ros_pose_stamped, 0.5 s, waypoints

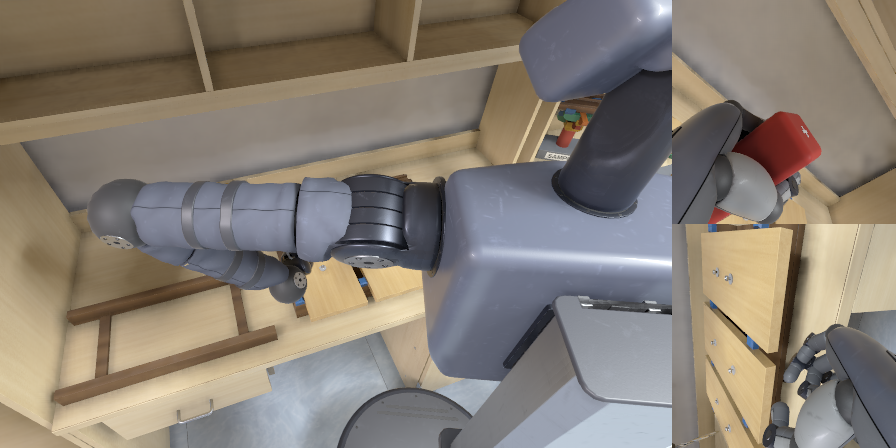R 242 12 855, 32 94 12, 72 -16 -68, 10, tips 18 29 106, 18 65 108, 6 43 74, -10 40 66, -22 39 59. L 351 298 1031, 69 -72 -1, -72 -69 0, 1, tips 18 -40 120, 22 -58 123, 4 -54 121, -12 -56 120, -27 -72 109. Base. Camera -271 243 1624, 69 5 -72, 8 -100 1
right_pose: {position: {x: 0.2421, y: 0.0123, z: 0.8546}, orientation: {x: -0.644, y: -0.160, z: -0.407, w: 0.628}}
right_gripper: {position: 0.0102}
right_thumb: {thumb_x: 0.0175, thumb_y: 0.0291, thumb_z: 0.1063}
right_index: {index_x: 0.0177, index_y: 0.0653, index_z: 0.1078}
right_middle: {middle_x: 0.0062, middle_y: 0.0433, middle_z: 0.0742}
right_ring: {ring_x: -0.0098, ring_y: 0.0399, ring_z: 0.0661}
right_little: {little_x: -0.0217, little_y: 0.0391, little_z: 0.0594}
left_pose: {position: {x: 0.3505, y: 0.2981, z: 1.0306}, orientation: {x: 0.652, y: -0.278, z: 0.648, w: 0.278}}
left_gripper: {position: 0.0006}
left_thumb: {thumb_x: 0.0182, thumb_y: -0.0404, thumb_z: 0.1195}
left_index: {index_x: 0.0215, index_y: -0.0580, index_z: 0.1225}
left_middle: {middle_x: 0.0044, middle_y: -0.0541, middle_z: 0.1212}
left_ring: {ring_x: -0.0124, ring_y: -0.0561, ring_z: 0.1199}
left_little: {little_x: -0.0272, little_y: -0.0715, little_z: 0.1087}
base: {forward: 0.0000, left: 0.0000, turn_left: 0.000}

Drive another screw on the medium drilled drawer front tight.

right_pose: {position: {x: 0.2420, y: 0.0120, z: 0.8547}, orientation: {x: -0.641, y: -0.166, z: -0.411, w: 0.627}}
right_gripper: {position: 0.0100}
right_thumb: {thumb_x: 0.0175, thumb_y: 0.0292, thumb_z: 0.1063}
right_middle: {middle_x: 0.0061, middle_y: 0.0433, middle_z: 0.0743}
right_ring: {ring_x: -0.0099, ring_y: 0.0398, ring_z: 0.0660}
right_little: {little_x: -0.0212, little_y: 0.0390, little_z: 0.0590}
left_pose: {position: {x: 0.3486, y: 0.2978, z: 1.0141}, orientation: {x: 0.656, y: -0.274, z: 0.649, w: 0.273}}
left_gripper: {position: 0.0004}
left_thumb: {thumb_x: 0.0210, thumb_y: -0.0635, thumb_z: 0.1094}
left_index: {index_x: 0.0204, index_y: -0.0437, index_z: 0.1178}
left_ring: {ring_x: -0.0121, ring_y: -0.0557, ring_z: 0.1202}
left_little: {little_x: -0.0258, little_y: -0.0675, little_z: 0.1086}
base: {forward: 0.0000, left: 0.0000, turn_left: 0.001}
